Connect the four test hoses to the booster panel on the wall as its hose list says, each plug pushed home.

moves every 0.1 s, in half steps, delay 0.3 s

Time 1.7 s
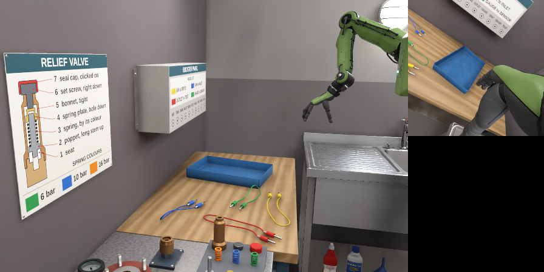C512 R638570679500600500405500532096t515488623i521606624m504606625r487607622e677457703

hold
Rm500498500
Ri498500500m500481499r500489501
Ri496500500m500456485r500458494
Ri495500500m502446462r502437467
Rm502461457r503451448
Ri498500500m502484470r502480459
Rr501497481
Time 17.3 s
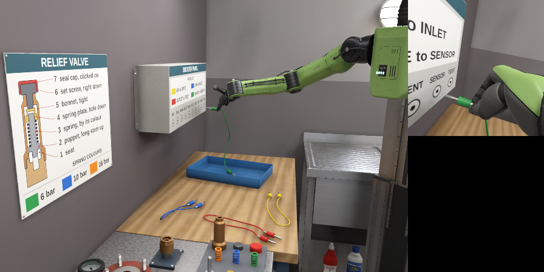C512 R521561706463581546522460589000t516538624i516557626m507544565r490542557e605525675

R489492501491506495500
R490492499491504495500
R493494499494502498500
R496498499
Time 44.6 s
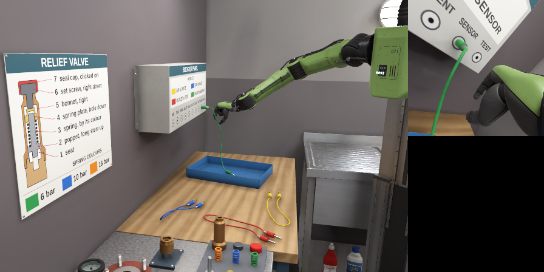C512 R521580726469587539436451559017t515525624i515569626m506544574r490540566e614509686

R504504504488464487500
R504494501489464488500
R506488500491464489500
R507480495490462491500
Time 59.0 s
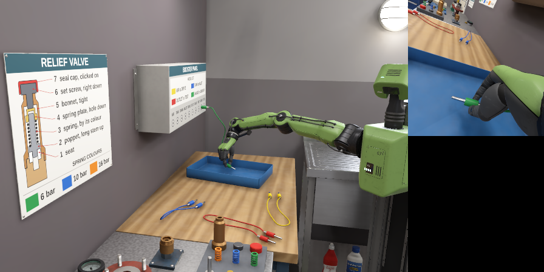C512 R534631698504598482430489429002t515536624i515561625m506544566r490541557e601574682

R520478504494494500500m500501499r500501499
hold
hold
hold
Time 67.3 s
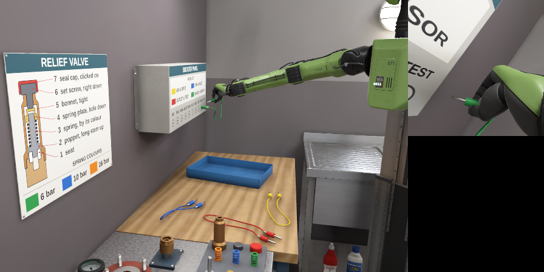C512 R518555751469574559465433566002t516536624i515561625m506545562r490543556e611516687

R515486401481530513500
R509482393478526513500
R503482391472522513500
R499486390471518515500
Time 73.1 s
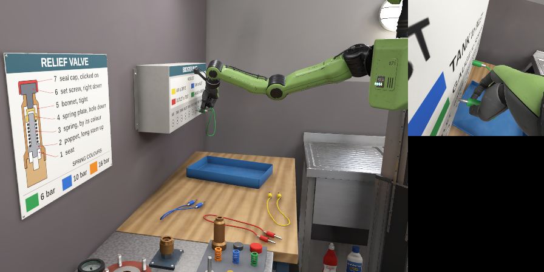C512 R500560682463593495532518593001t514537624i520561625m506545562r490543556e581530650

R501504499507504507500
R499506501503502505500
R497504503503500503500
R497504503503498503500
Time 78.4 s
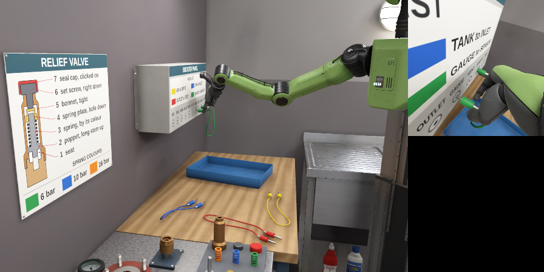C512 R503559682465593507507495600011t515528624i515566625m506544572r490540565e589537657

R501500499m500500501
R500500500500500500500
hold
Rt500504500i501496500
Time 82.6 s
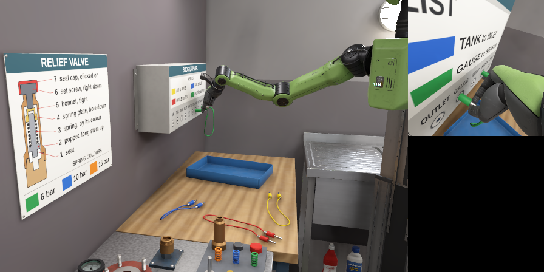C512 R501559682464593507500492600002t515534624i516559624m506543570r490541562e590538658

R496474496i500499500
hold
hold
hold
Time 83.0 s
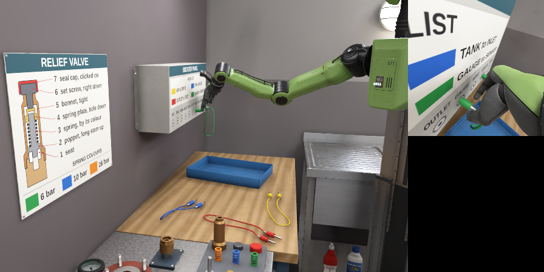C512 R500555682464593506500494600015t515526625i515568625m506543574r490540566e589537658

hold
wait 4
R505468497501500501500
R517438496503500500500
R540436503508500488500
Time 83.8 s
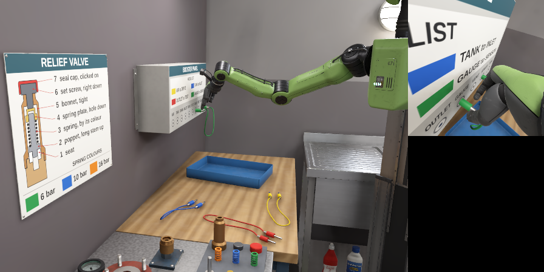C512 R500555682464593506500494600014t515526625i515567625m506543574r490540566e588536658

R559464512511500475500
R565510523514502467500
R561548530513502464500
R557574532512502462500
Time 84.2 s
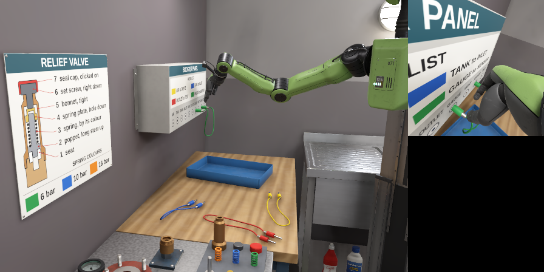C512 R506545682469595509499490599014t515526625i515567625m506543574r490540566e588533660

R556580533512500462500
R559584533512500462500
R563584534511500464500
R564584533509500465500
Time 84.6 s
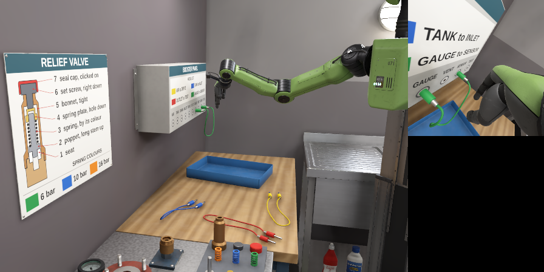C512 R519555689493598518497482598014t515526625i515567625m506543574r490540566e593535664

R563584534509500465500
R564584533506498466500
R566582534506498466500
R569580534507498468500
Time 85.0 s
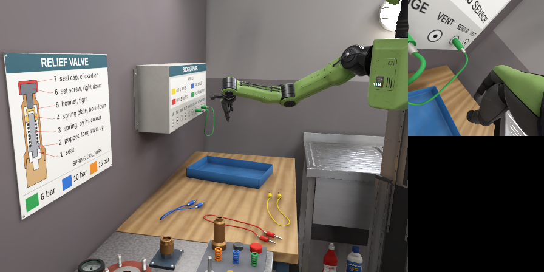C512 R533573696518595526491476597014t515526625i515567625m506543574r490540566e599540667

R572578534505498470500
R574576534504498471500
R574574534504498471500
R573568532503496473500
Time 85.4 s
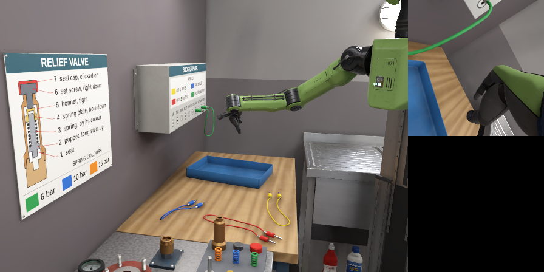C512 R547589703539587530483474595014t515526625i515567625m506543574r490540566e606545669

R570562530501496477500
R558550525500496482500
R545536518499498486500
R526520510499500492500
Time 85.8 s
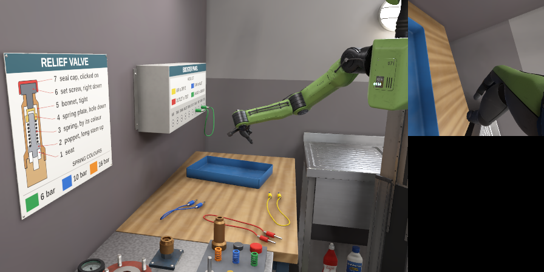C512 R563604710555577533476476594014t515526625i515567625m506543574r490540566e613550671

hold
hold
hold
hold
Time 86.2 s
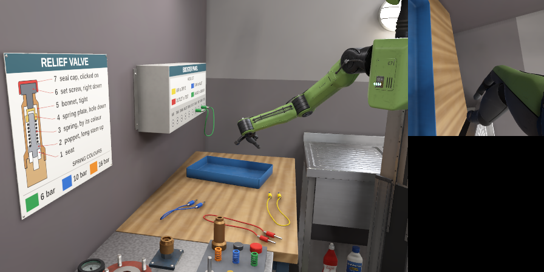C512 R572611714561571534474479594014t515526625i515567625m506543574r490540566e618552671

hold
B500500509
B500500524
B500500542
R497498495500498500500 B500500556
B500500567
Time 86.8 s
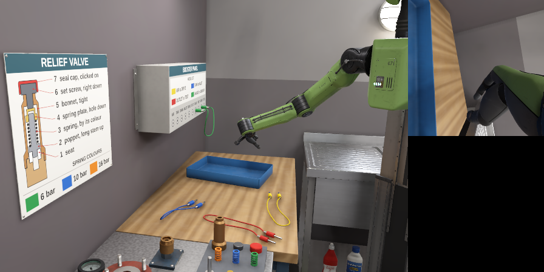C512 R571610713561572534473479594014t515526625i515567625m506543574r490540566e617552671

B500500572
B500500572
B500500567
B500500558
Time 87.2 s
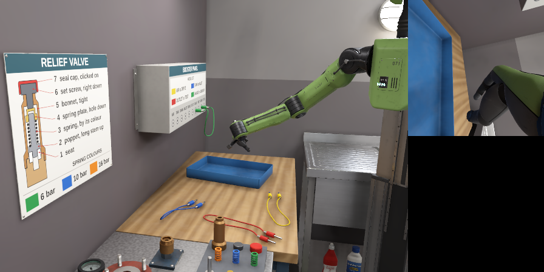C512 R553610694555572543459479589014t515526625i515567625m506543574r490540566e605552660

B500500545
B500500529
B501500513
R502502504 B509500508
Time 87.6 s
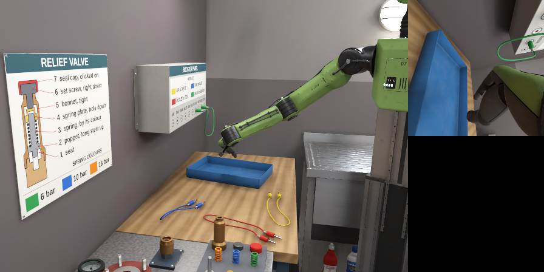C512 R534610667546572553443479579014t515526625i515567625m506543574r490540566e592552643

B523500516
B539501530
R492500488 B551502541
B559503546
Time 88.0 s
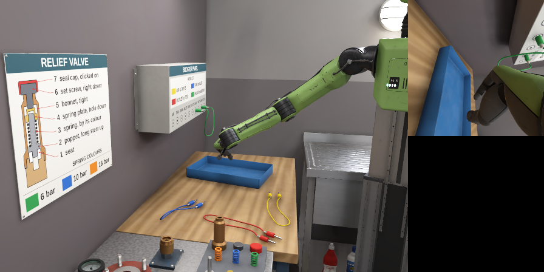C512 R529610657543572555438479576014t515526625i515567625m506543574r490540566e588552637

B561503546
R504496498 B557502542
B548502536
R505498507 B536501528
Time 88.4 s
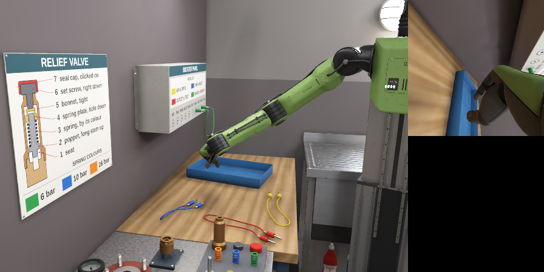C512 R509611625537572559430479569014t515526625i515567625m506543574r490540566e571552611

B522501517
R503500508
hold
hold
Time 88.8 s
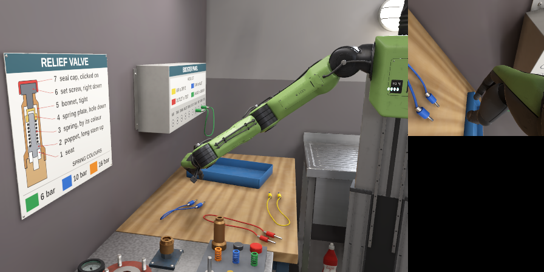C512 R493610588530571563423479560014t515526625i515567625m506543574r490540566e556552582

hold
hold
hold
hold
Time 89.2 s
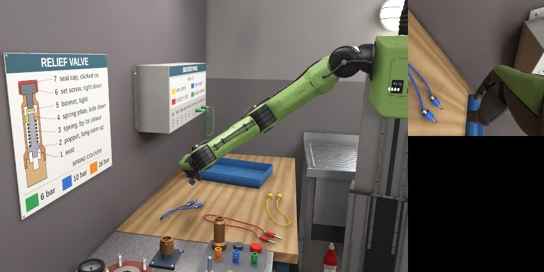C512 R493610587529572563423478560014t515526625i515567625m506543574r490540566e555552580

hold
hold
hold
hold
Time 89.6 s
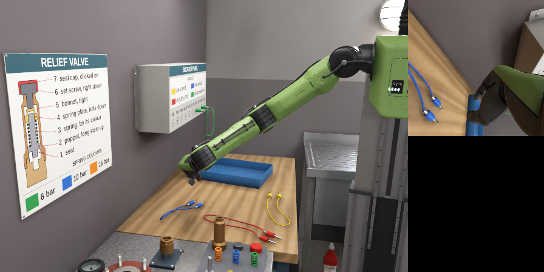C512 R492611586529571564423478560014t515526625i515567625m506543574r490540566e555552579

R501508499e500508500
R500522500e500522500
R501538501e500538500
R500552500e501546499
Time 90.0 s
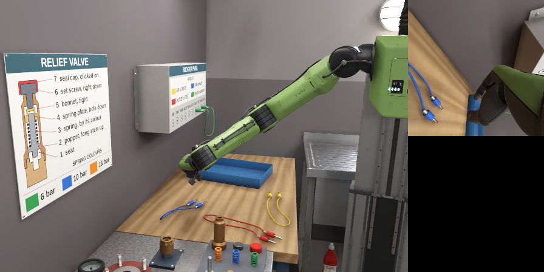C512 R492610586529571564423478560014t515526625i515567625m506543574r490540566e555552579

R499554499e501548499
R499552499e501548499
R499548499e500546500
R501548499e500546500
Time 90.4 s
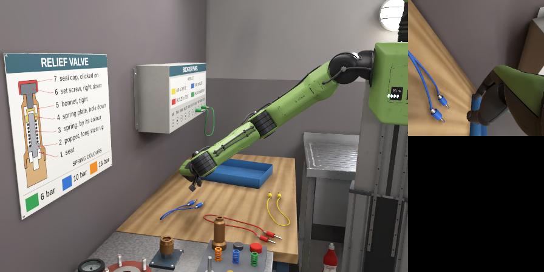C512 R493618586529572563423479560014t515526625i515567625m506543574r490540566e555559579

R500544497e500546500
R499534499e497542503
R499518499e497526503
hold
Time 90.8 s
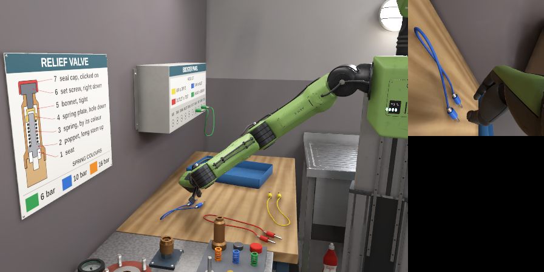C512 R493628586529572563423479560014t515526625i515567625m506543574r490540566e555569579

hold
hold
hold
R508502518505500497500
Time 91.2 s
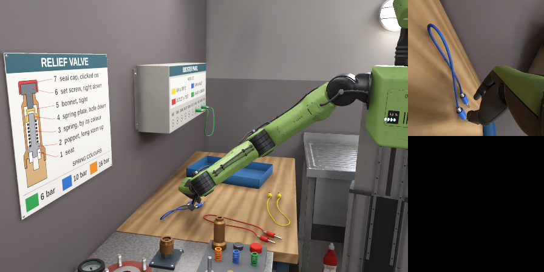C512 R492633586529572563423479560014t515526625i515567625m506543574r490540566e555575579

R516502533511502491500
R519508538511502491500
R518514532507500493500
R514512520504500496500
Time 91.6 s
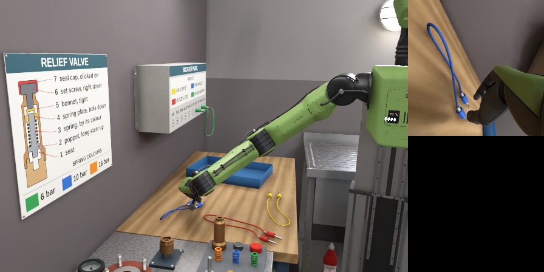C512 R493633587530571564423478560014t515526625i515567625m506543574r490540566e555575580

hold
hold
hold
hold
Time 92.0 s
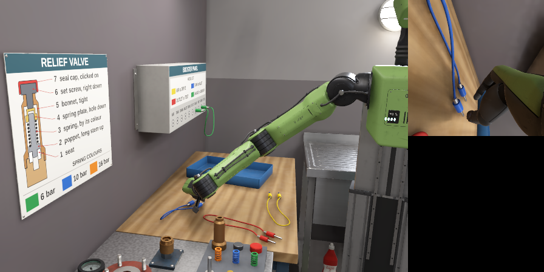C512 R497635594534565568422479559014t515526625i515567625m506543574r490540566e556575582

hold
R499500499
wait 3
R498502493500498494500
R494508489496496489500
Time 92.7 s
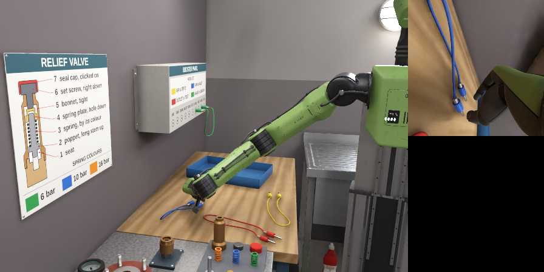C512 R496635594534565568422479559014t515526625i515567625m506543574r490540566e556575582

R488516484493496483500
R485522484490496481500
R486524485490498481500
R491526489490498484500
R495524493494498489500
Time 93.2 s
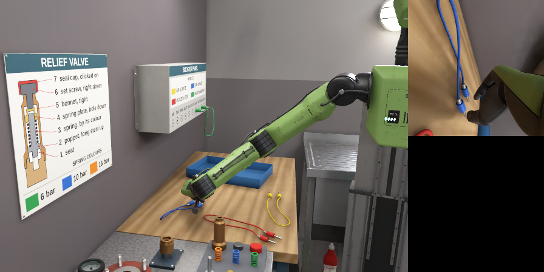C512 R495637592537564567420487558014t515526625i515567625m506543574r490540566e555576579

R498518496495500493500
R500510500497500497500
hold
R500502500
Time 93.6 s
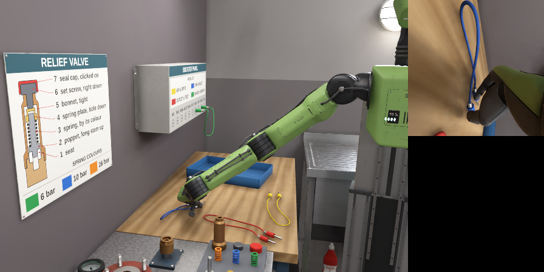C512 R493642590544564563418500557014t515526625i515567625m506543574r490540566e554577572

hold
hold
hold
Rt500506500i500495500
R501502501
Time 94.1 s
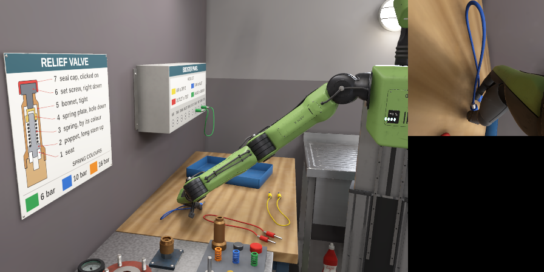C512 R493643589545564562418502557014t515526625i515567625m506543574r490540566e554577571

Rt500505500i500495500
Rt500505500i501495500
Rt500505500i501494500
Rt500505500i501494500
Rt500505500i501493500
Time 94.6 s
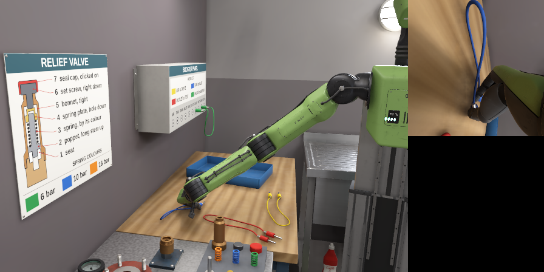C512 R493643590545564562418502557006t515532625i515563626m506543574r490540566e554577571

Rt500505500i501492500
Rt500503499i501495498
Rt501508497i502490496m500500499r500500498
Rt502513495i503486494m500500497r500500497
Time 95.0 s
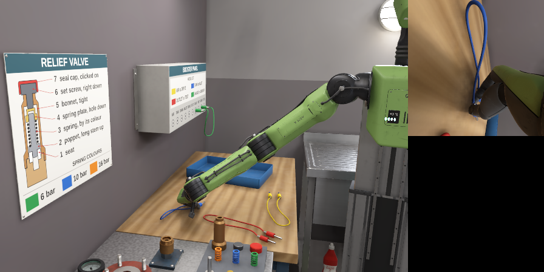C512 R493643590545564562418502557000t515537625i516558627m506543574r490540566e554577571

Rt502515494i503484494r500500497
Rm500500497r500500497
Rm500500497r500500497
R500498497m500500497r500500497
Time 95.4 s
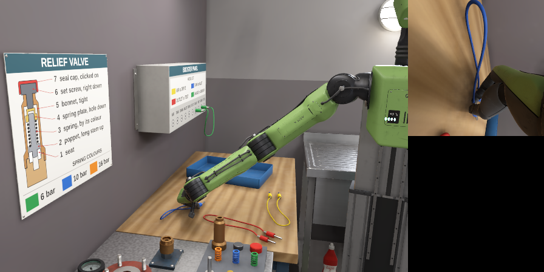C512 R493643590545564562418502557000t515538624i516557626m506543572r490540564e554577571

R500474497506500508500m500500497r500500497
R502446494512500516500t501511497i501486495m500500497r500501497
R507432480513488519500t501507498i500491497m500500497r500501497
R513434464510474516500t501507498m500500497
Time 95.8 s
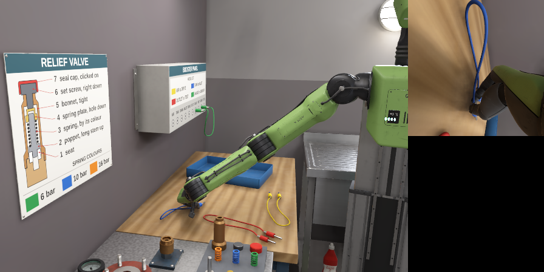C512 R494643589545564563418501557000t515539624i517557626m506543568r490540560e554577571

R520446453505466510500t502509497m500501498r500501499
R521456449503464503500t502511496i502489496m500501498
R521464446501462499500t502512496i502488496r500501499
R521470446500460497500t501513495i502486495r499501499
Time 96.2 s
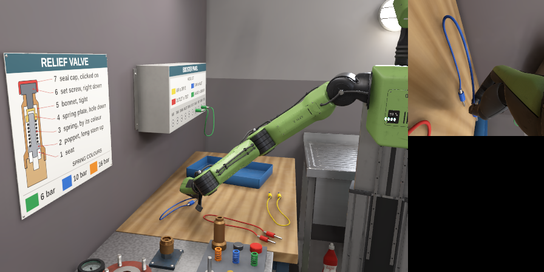C512 R495630585528564572412486546000t515537624i516557626m506544565r490541557e555574582

R522470448498460496500t502515495i503485494
R522470445497460497500t501513496i502486495
R519470442497462497500t501511496i502488495
R519470439497462495500t501508498i501493498
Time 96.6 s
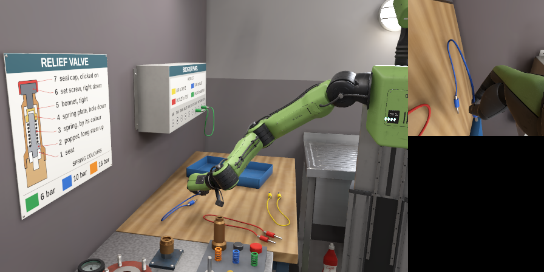C512 R498622574507564577403487520000t515538624i516556626m506545563r490543556e556569590

R519470439497462495500t501507498
R517468438498460496500m500500501r501500501
R517468438497460497500
R519468436497460497500r500500502
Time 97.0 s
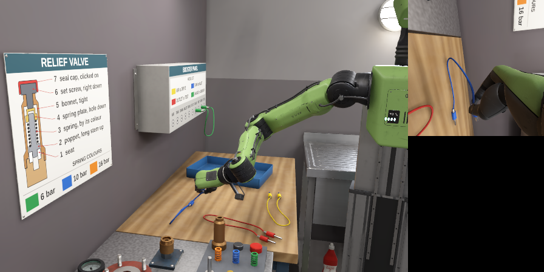C512 R502616562488565575401490492000t515538624i516557626m506545563r489543556e555564595

R520470435498462496500
R520470435498462496500
R520468435499460499500
R522470436499460499500
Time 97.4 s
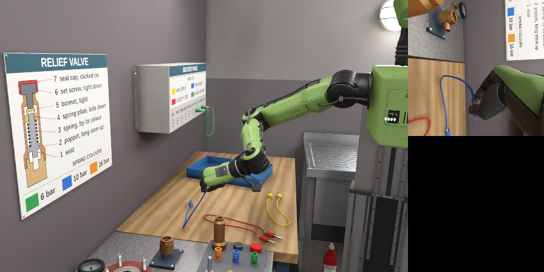C512 R504609549468567567407492465000t515538624i516557626m506545564r490543557e552557596

R522470436499460499500
R520472435497460500500
R520474438497462500500
R521476443497466500500
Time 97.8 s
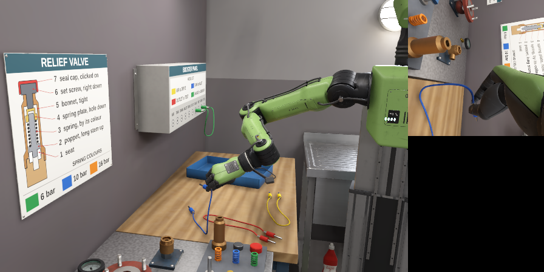C512 R508603536452568555420493440000t515538624i516557626m506545564r490543558e549552596

R517480454499472501500
R513486464500478500500
R509492478500486500500
hold
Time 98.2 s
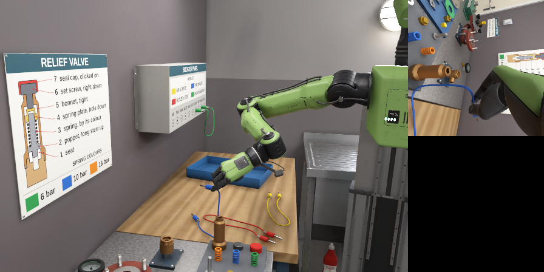C512 R511597523440569540439492422000t515538624i516557626m506545564r490543558e546547595

hold
hold
hold
R500500500 B500500495
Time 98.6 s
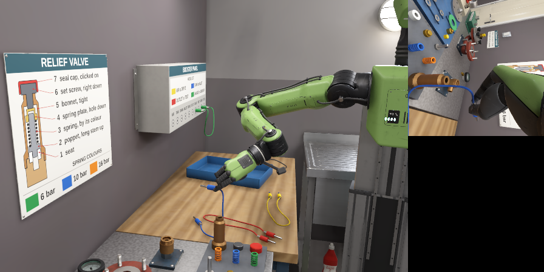C512 R513596519437569535445492417000t515538624i516557626m506545564r490543558e546546594

B500500486
B500500474
R500500503 B500500464
B500500454
R500500503 B500500446
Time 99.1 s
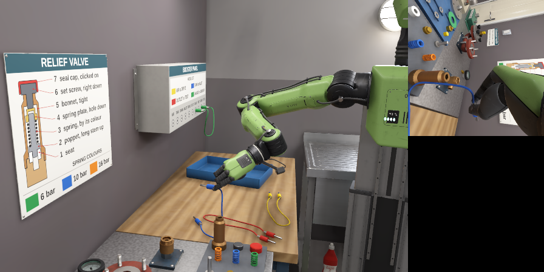C512 R512596522438569536443492418000t515538624i516557626m506545564r490543558e546546596

B500500438
B500500432
B501500426
B501500421
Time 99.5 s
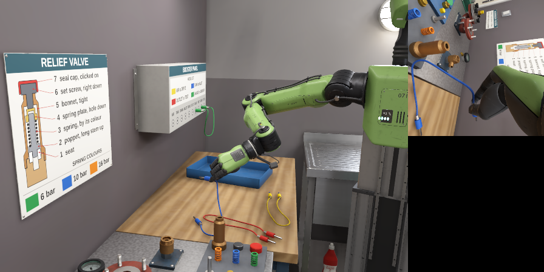C512 R510596544443569545433492427000t515538624i516557626m506545564r490543558e553545610

R501500501500502500500 B501500417
B501500415
R501498501 B501500415
B501500416
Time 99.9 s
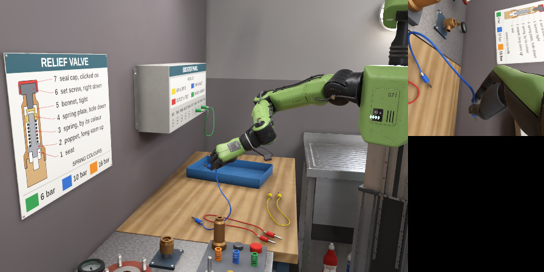C512 R512596576454569556418492443000t515538624i516557626m506545564r490543558e568545631

B501500418
B501500422
B500500427
B500500433
